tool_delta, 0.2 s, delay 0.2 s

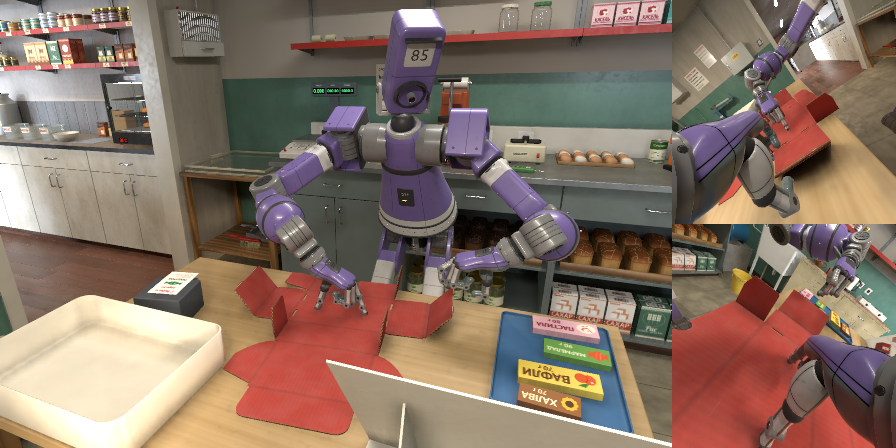R -5 568 942, 0 100 0, 96 0 -27, 73, tips 15 -13 123, 15 107 123, 6 44 74, -10 40 66. L 264 496 874, -26 96 7, 93 26 -26, 30, tips 16 -16 107, 16 -78 107, 7 -43 74, -10 -40 66. Base. Camera 580, -1 34 94, 100 3 0

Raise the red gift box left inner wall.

R501500513499501500485t500508503i500497501m500500499 L499495514500500500488t501490499i501510500m500500500r500500500 B500500500
